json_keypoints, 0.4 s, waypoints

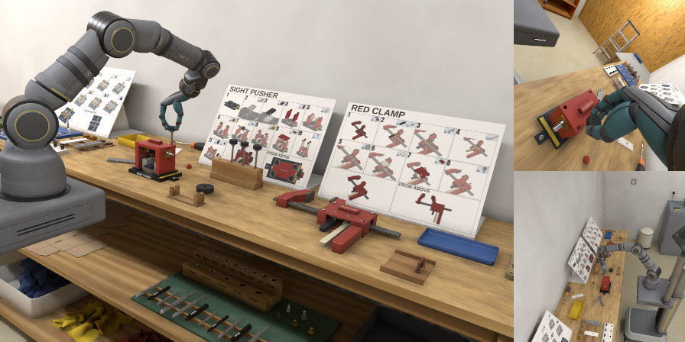R 496 12 157, 0 -2 -100, -25 97 -2, 17, tips 11 23 104, 20 51 105, 5 53 105. Base. Camera -444 -924 422, 80 53 -28, 57 -82 7
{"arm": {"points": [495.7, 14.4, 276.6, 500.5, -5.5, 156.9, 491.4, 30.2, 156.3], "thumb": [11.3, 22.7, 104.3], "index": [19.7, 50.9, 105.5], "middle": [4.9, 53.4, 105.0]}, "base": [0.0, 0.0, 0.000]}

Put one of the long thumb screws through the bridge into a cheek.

{"arm": {"points": [494.4, 13.6, 259.9, 501.5, 2.8, 140.1, 489.4, 20.9, 139.7], "thumb": [14.3, 36.7, 100.3], "index": [18.4, 43.6, 103.2], "middle": [5.9, 47.4, 103.0]}, "base": [0.0, 0.3, 0.000]}
